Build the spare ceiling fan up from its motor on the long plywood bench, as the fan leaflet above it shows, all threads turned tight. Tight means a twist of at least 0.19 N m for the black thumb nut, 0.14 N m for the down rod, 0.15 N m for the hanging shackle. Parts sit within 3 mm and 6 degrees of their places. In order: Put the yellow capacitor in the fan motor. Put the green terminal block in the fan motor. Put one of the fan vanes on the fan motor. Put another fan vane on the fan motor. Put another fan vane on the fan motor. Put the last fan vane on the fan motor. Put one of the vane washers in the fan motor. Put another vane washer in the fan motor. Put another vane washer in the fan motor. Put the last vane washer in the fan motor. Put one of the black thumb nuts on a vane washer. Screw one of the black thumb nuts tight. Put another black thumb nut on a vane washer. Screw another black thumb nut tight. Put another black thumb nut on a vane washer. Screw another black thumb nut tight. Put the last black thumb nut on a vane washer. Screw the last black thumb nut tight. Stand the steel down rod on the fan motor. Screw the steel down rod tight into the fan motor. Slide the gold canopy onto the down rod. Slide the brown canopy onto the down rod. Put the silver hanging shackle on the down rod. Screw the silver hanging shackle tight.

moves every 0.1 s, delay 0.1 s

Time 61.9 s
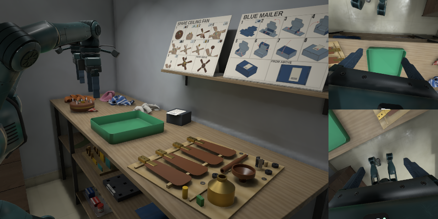C515 R438544457500600501543501410110e416502387 L400544530500600499458501591110e330508546

hold
R500498500 L500498500
R500492500e500492500 L500492500e500492500
R500484500e500483500 L500484500e500483500
R500477500e500478500 L500477500e500478500
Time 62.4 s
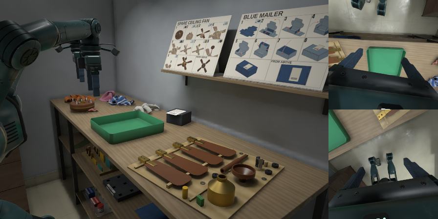C515 R438541457500600501543501410110e416501387 L401541530500600499458501591110e330507546

R500473500e499478501 L500473500e501477499
R500474500e499478501 L500474500e501478499
R500478500e500479500 L500478500e500479500
R500481500e501479500 L500481500e500479500
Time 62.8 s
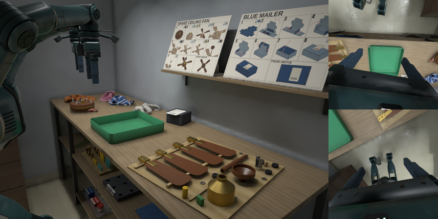C515 R438530457500600501543501410110e416492387 L401530530500600499458501591110e330498545

R500480500e500479500 L500480500e500479500
R500480500e500479500 L500480500e500479500
R500479500e500479500 L500479500e500479500
R500481500e501479500 L500480500e500479501
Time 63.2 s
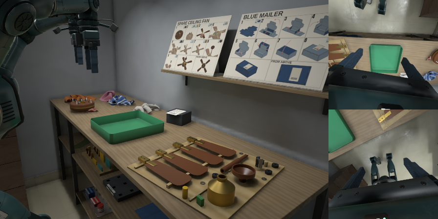C515 R438520457500600501543501410110e416480387 L401521530500600499458501591110e330486545

R500485500e501480498 L500485500e499480502
R500493500e501488499 L500493500e499488502
hold
hold
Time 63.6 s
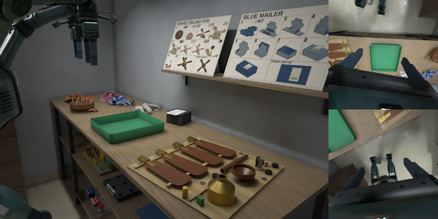C515 R438517457500600501543501410110e416475387 L400517530500600499457501591110e330481546

R500499500
hold
hold
B504501492
B512503476
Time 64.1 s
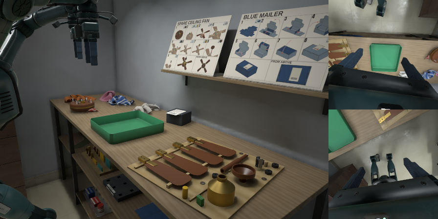C515 R438517457500600501543501410110e416475387 L400517530500600499458501591110e330481546

B521505458
B528506445
B531506440
B530506441
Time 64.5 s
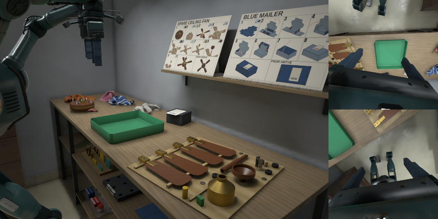C515 R447517449500600501531501405110e417475381 L420517526500600499470501595110e356481552

B525505451
B516504466
B507502484
B505502487
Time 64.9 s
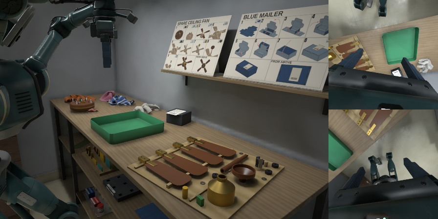C515 R456517440500600501519501402110e417475378 L439517520499600499482501598110e375481554

B512506475
B521511456
B527514443
B529514438
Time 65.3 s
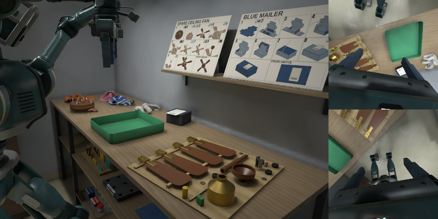C515 R460517435500600501509501400110e415475376 L450517516500600499491501600110e393481556

B527513442
B522510454
B513507472
hold
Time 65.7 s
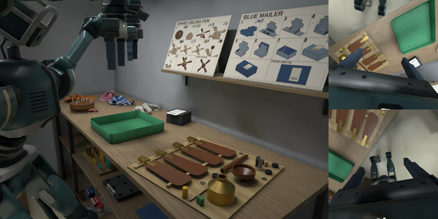C515 R467517425500600501494501400110e413475374 L470517506499600499507501600110e417481555

hold
hold
hold
hold
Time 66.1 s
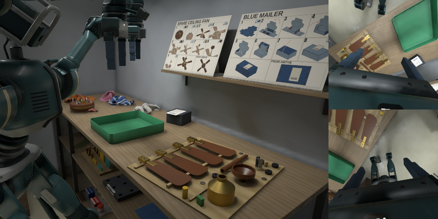C515 R466517424500600501493501400110e413475374 L469517506499600499507501600110e416481555

hold
hold
L493516500500497500500e502510511
L486533500500494500500e504521522
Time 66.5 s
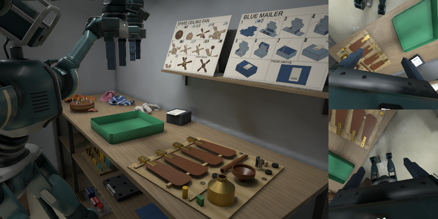C515 R466517424500600501493501400110e413475374 L469519506499600499506501600110e416483556

L485548499500493500500e506525524
L490555497500493500460
L500560494500494500460
L510560492500493500460e515513501
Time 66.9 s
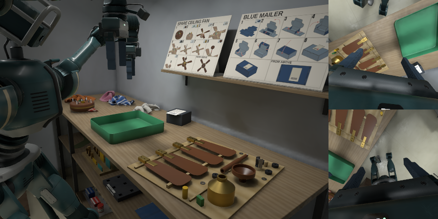C515 R466517424500600501493501400110e413475374 L464542504499600500496500600101e420492564

L521557491499490500460
L529553489499487500460e529517490
L536549489500484499460e534519484
L541546488500482499460e534516478
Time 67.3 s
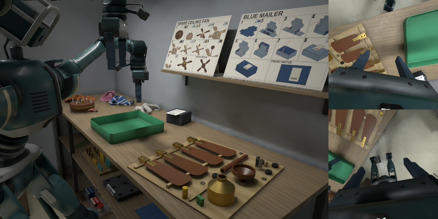C515 R466517424500600501493501400110e413475374 L473562501499600499481500598069e428496562

L546542488500480499460e535521476
L549539487499479499465e535525473
L551536487499478500500
L550534488500478500500
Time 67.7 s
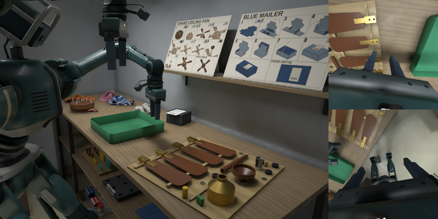C515 R467517425500600501493501400110e413475374 L495582495499600500450500586029e446508548

L542533490500481499500
L533534492500486499500
L520538495500492499500
L510541498500496499500
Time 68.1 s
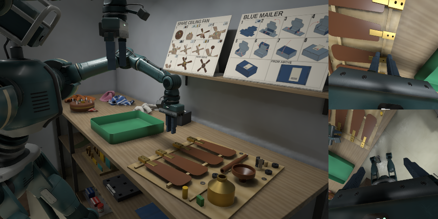C515 R466517424500600501493501400110e413475374 L509595492499600500433499574021e453516539

L504538500
L502531500
L501518500
hold
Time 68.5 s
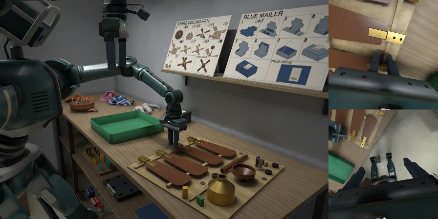C515 R467517424500600501493501400110e413475374 L510611492500600500432499573021e457526535

L500500500
hold
L499501501
L497507505500499500500
L495513508500498500500
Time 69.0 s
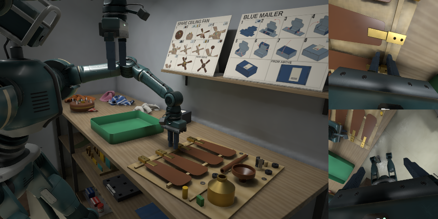C515 R466517424500600501493501400110e413475374 L510611492500600500432500573021e457526536

L496518507
L499518503
L500512500
hold
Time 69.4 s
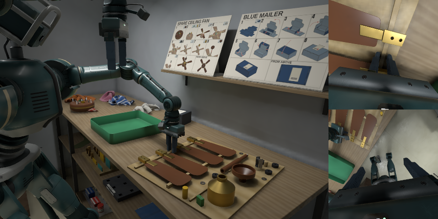C515 R466517424500600501493501400110e413475374 L508618495500600500430500572021e457530537

hold
hold
L500500500500500500480
hold
hold
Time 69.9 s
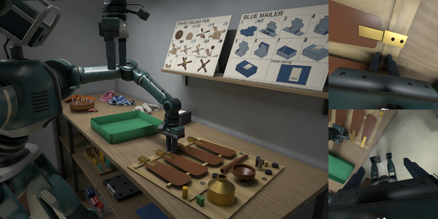C515 R466517424500600501493501400110e413475374 L508619495500600500430500572020e457530537

L501500500
hold
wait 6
L490500507
L478500515e489501529
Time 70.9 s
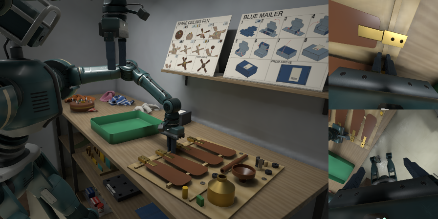C515 R466517424500600501493501400110e413475374 L508619495500600500431500572012e456530539

L471500520
L471500520500500500500
L471500519
L470500519e482503531
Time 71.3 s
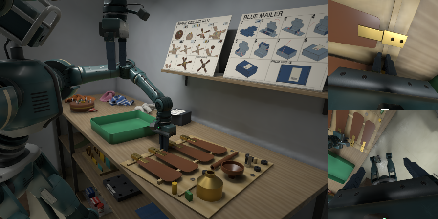C515 R467517424500600501493501400110e413475374 L497619502501600500430500572012e450528552

L470500520e481504530
L471500519e481500526
L473500518
L476500515
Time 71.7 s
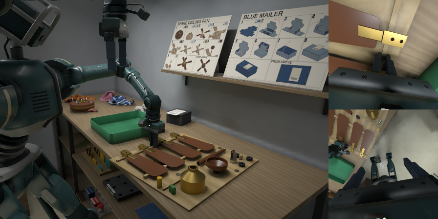C515 R467517425500600501493501400110e413475374 L486619509501600500431500572012e444529561

L484500510
Le496504505
hold
hold
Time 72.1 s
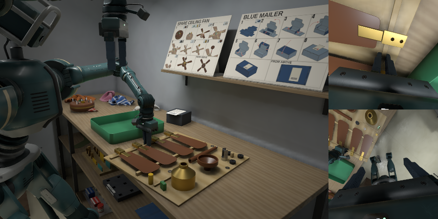C515 R466517424500600501493501400110e413475374 L479618513500600500430500572012e439530567

L499500500500500500512
hold
hold
L501500500
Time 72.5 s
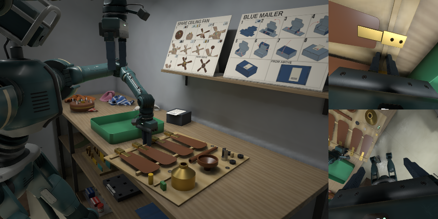C515 R466517424500600501493501400110e413475374 L479619513500600500430500572024e439530567

hold
hold
L500500500
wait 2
L500482499
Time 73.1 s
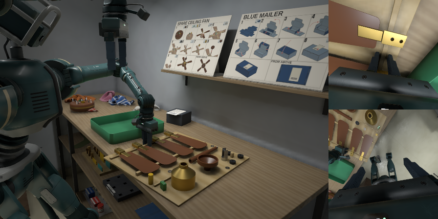C515 R466517424500600501493501400110e413475374 L479619513500600500430500572024e439530567

L500464497500501500500
L501453488500504500500
L502452479500507501508e503479492
L504458464500511500500e514478478
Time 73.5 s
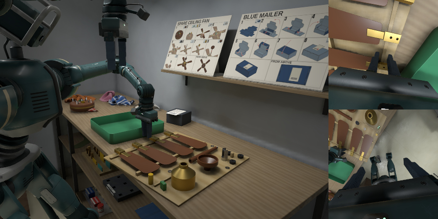C515 R466517425500600501493501400110e413475374 L479601509500600500435500576026e438523567

L505468452500515500500e522482468
L505481443500518501500e528489459
L507491438500519500500e529493452
L507498436500519500500
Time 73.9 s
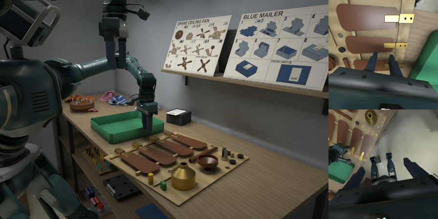C515 R466517424500600501493501400110e413475374 L482591486500600500455500589032e449517550

L506500435500520500500
L506500435499520500500
L507501436499520500500e516507442
L507505439500519500500e511508442
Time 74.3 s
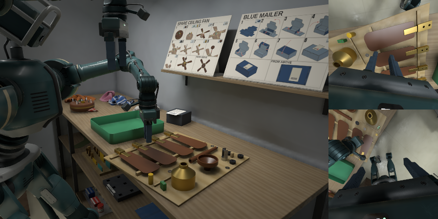C515 R466517424500600501493501400110e413475374 L485591458499600500483500598032e458520526

L506509443500517500500e507513444
L505517451499515499500e503516453
L505523461499512499500
L505527474499508499500
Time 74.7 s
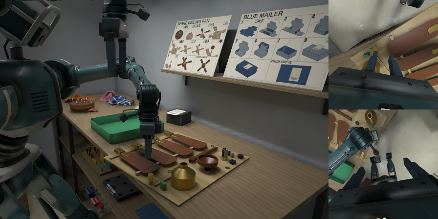C515 R466517424500600501493501400110e413475374 L487596439500600500503500600032e459524508

L503528486500504500500
L502519496500502500500
hold
hold
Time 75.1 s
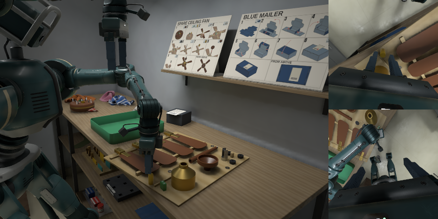C515 R467517424500600501493501400110e413475374 L488605433499600500510500600032e459532500

L500500500
L501502500
L503510499
L505519499
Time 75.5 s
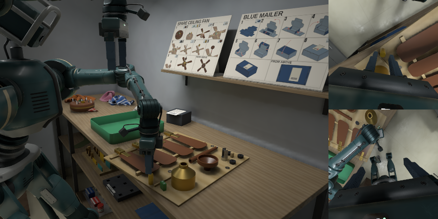C515 R466517424500600501493501400110e413475374 L488606433500600500510500600032e459532500

L503519500
L501514500
L500507500
hold
